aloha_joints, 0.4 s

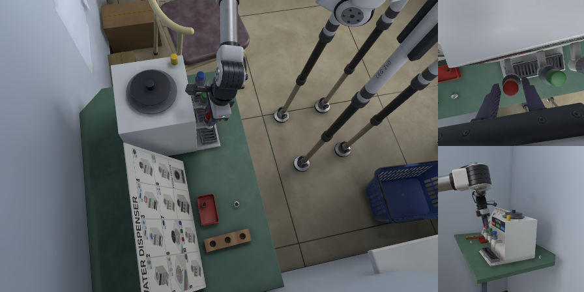R joints 38 104 -97 113 -92 77 -98, 716 136 194, 20 -3 -98, -10 -99 1, 40. Torso joints 679. Base. Camera 868 558 1121, -15 -32 -94, -95 30 5
[0.659, 1.807, -1.692, 1.978, -1.606, 1.344, -1.708, 0.36, 0.679, 0.000, 0.000, 0.000]

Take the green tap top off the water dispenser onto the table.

[0.687, 1.843, -1.637, 1.978, -1.550, 1.375, -1.739, 0.36, 0.679, 0.000, 0.000, 0.000]
